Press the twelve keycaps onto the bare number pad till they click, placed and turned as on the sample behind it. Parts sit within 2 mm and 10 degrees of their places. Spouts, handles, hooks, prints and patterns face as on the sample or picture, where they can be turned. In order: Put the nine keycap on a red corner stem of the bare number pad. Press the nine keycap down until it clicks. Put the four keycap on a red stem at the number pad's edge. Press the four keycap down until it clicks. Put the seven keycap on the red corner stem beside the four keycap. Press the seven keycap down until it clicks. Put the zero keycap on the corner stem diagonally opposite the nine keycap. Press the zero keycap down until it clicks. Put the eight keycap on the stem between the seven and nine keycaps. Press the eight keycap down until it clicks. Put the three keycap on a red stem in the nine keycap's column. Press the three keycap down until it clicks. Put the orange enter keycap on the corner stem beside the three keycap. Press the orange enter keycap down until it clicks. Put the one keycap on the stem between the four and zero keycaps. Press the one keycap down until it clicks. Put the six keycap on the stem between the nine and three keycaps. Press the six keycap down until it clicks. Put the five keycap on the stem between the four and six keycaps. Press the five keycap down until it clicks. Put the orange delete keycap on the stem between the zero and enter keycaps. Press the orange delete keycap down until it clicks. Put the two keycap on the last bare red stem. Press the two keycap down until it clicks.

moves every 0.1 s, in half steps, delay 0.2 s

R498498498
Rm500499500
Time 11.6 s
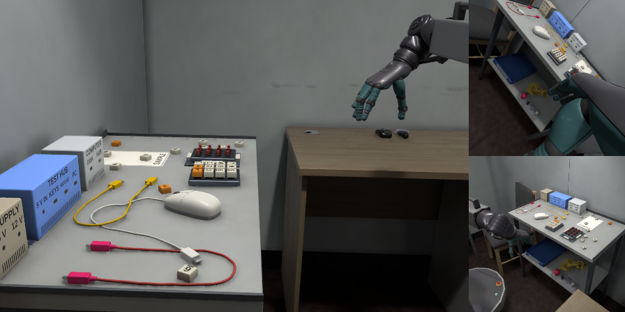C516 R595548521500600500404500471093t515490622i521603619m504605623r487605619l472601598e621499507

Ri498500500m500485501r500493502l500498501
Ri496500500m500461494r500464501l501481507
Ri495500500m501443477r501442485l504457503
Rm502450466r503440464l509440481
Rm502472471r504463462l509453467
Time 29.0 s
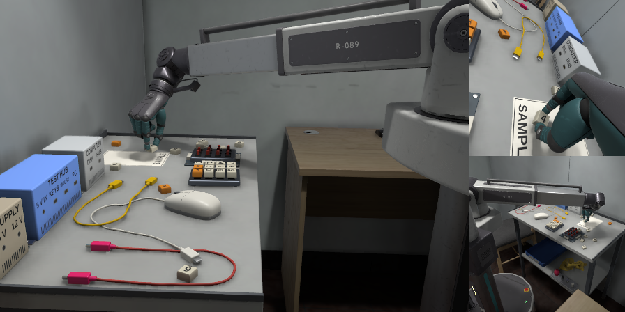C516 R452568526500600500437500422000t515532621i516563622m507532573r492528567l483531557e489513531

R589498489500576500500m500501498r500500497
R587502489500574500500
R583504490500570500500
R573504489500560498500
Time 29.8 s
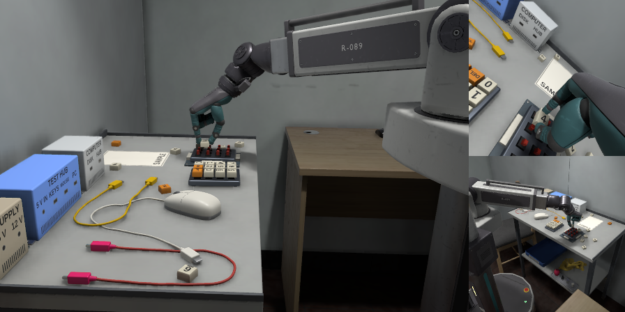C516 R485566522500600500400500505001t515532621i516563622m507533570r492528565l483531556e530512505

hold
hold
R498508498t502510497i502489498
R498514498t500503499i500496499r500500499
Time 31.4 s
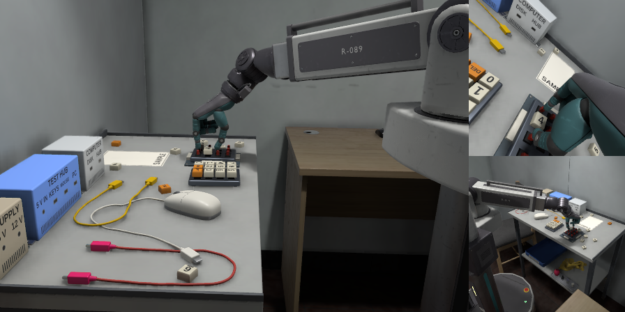C516 R486569522500600500400500506015t515523622i515572623m507534581r492530574l483531564e530514505

R514482499499500492500m500501503r500501502l500501502
R522484500499500488500m499502504l500501501
R528494498499500486500
R520502499499500488500l500500501
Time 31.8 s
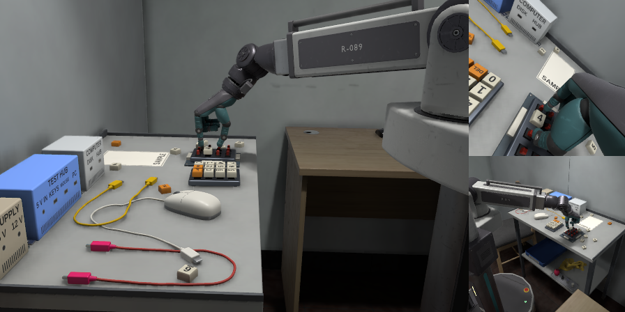C516 R489566522505600500400505506015t515524622i515572623m507535585r491531578l482532569e530511505

R510508499m500500501
R502514500
R500516498
R498518498
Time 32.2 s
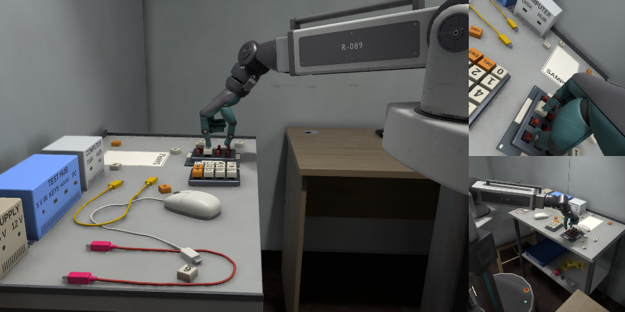C516 R492568522510599499401510506015t515524622i515571623m506536587r492531578l482532570e531511505

R498524498
hold
R500522500
Ri501502500
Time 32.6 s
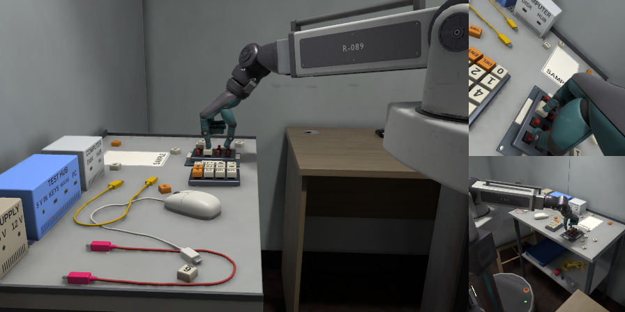C516 R492568522508600500401508507015t515524622i515570623m506536587r492531578l482532570e531511505

Ri501503499
R498518498
R481496493500500496500t500497500i501506499
R455472485500502500500i501507500
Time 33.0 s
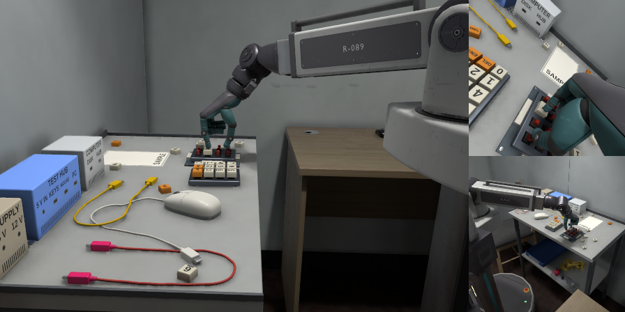C516 R491568522508600500401508507015t515524622i515570622m506536587r492531578l482532570e531512505

R416464476500502504500t500498500i500504501
R387474470500504504500i499500501
R371490467500504504500i499498501
R365496466500504506500
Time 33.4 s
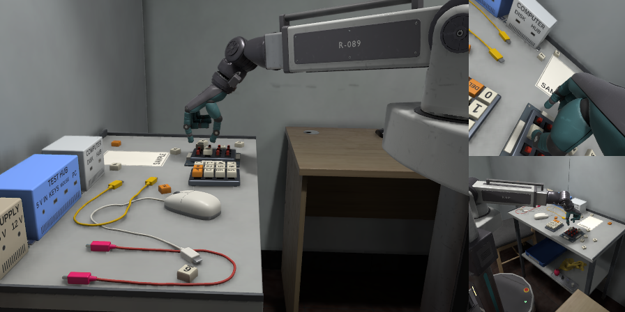C516 R476563518506600499401506508020t515521622i516576623m506536587r492531578l482532570e519508502

R363498464500506506500
R363502464502506506500
R371520467502504506500
R385538470500504506500
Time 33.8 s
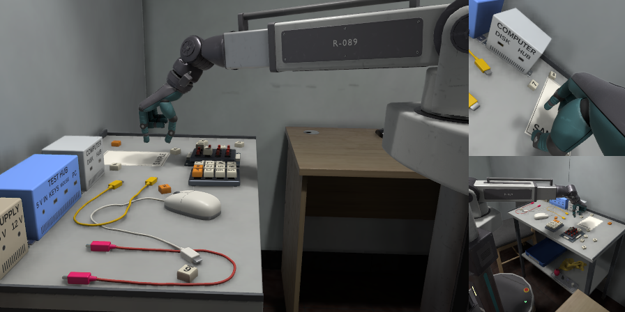C516 R448563511504600500401504512019t515521622i515574623m506536587r492531578l482532570e495508497

R422548480500504506500
R457548487
R484530495
hold
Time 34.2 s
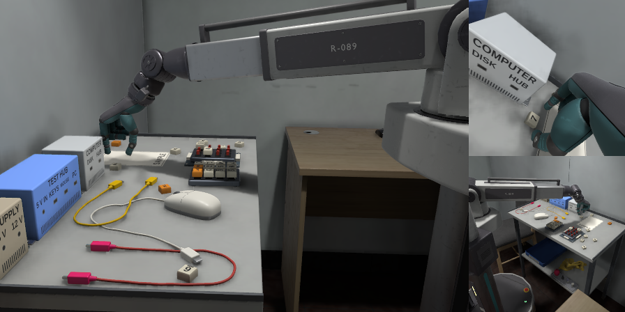C516 R431571507501600501401501514019t515521622i515574623m506536587r492531578l482532570e481514494

hold
hold
R498516500t500504500i500492500
R498530500t500507500i500491500
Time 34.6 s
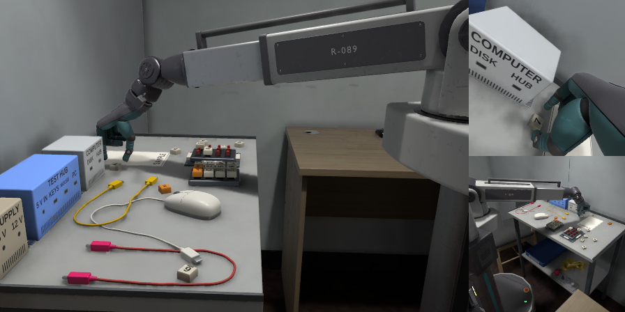C516 R430573507500600501401500514019t515521622i515574623m506536587r492531578l482532570e479518494

R498526500t500510500i500492499
R500514498t500504500i500494499
R500506498t500504500
Ri500503501
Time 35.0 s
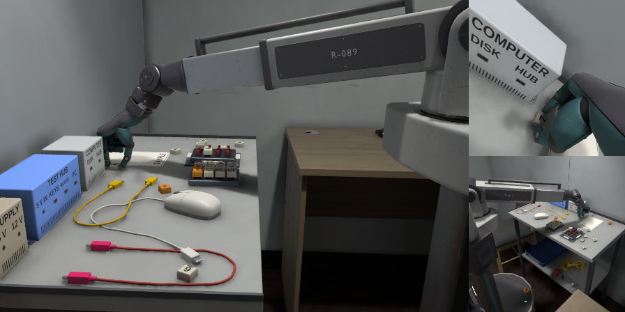C516 R430577507500600501401500514007t515529622i515565623m506536587r492531578l482532570e479521494

Rt501507498i500499500m500500499r500500498
Rt501512496i501491498m500498496r500499496l501499497
Rt501515494i502485496r500499496l502499496
Rt501513495m500498496r500499496
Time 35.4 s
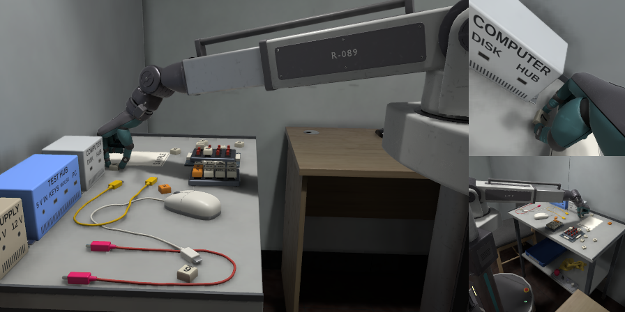C516 R430578507500600501401500514004t515532622i515566623m506536586r492531578l482532570e479522494

Rt501514495i502485496m501498496r500499496l502500496
Rt502514495m501498496r500499496l501499496
R502496500500502500500m500499496r500499496l501499496
R514474505500514500500m500499496r500499496l501499496
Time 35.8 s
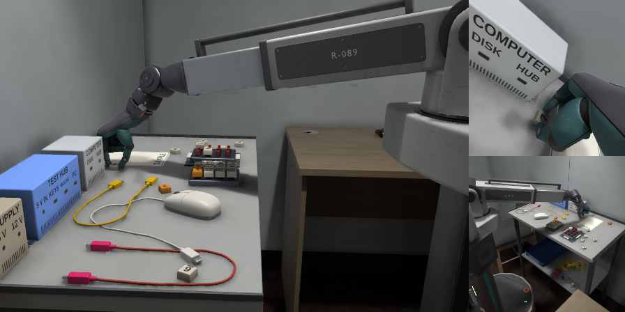C516 R430578507500600501401500514001t515533621i515564622m507533580r492530573l484531564e479522494

R533452510500530500500m500499496r500499496
R563444517500554500500m500499496r500499496l500500498
R590450525500576500500m500499496r500499496
R605470532500590500500
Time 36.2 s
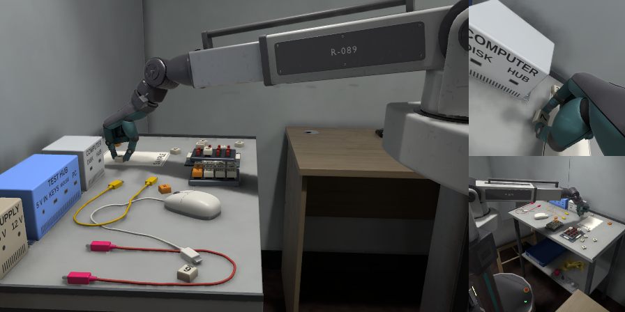C516 R435571508500600500404500529000t515533621i516564622m507532576r492528569l484530560e483518492

R607486534500594500500m500500497r500500497l500501499
R607496534502594498500
R607500534502596498500
R601504533502590498500m500501498r500501498l501501499
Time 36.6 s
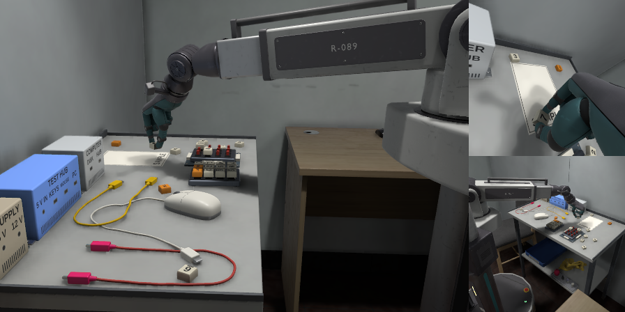C516 R459565515499600500447500585000t515533621i516564622m507532572r492528566l483530558e500511482

R588506528502580498500
R560506520502554496500
R533508510500530496500
R512506503500514498500
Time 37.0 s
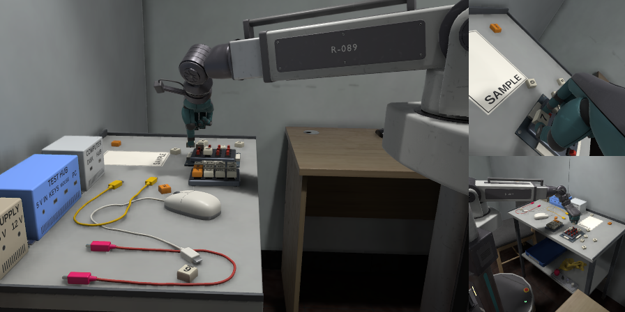C516 R478566521499600501498499600001t515533621i516564622m507533570r492529564l483531556e504512481

hold
hold
R498500498500500498500
hold
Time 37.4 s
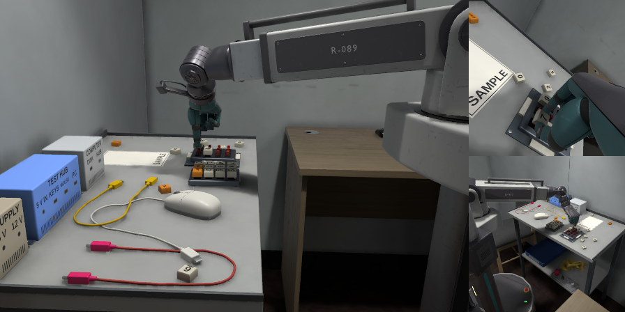C516 R479567522499600500505500600001t515533621i516564622m507533570r492529564l483531556e504512481

R498504500t501507498i501493499
R498512500500500498500t499500500i500499500
R498516500t500499500i500501500
R498514498t500499500
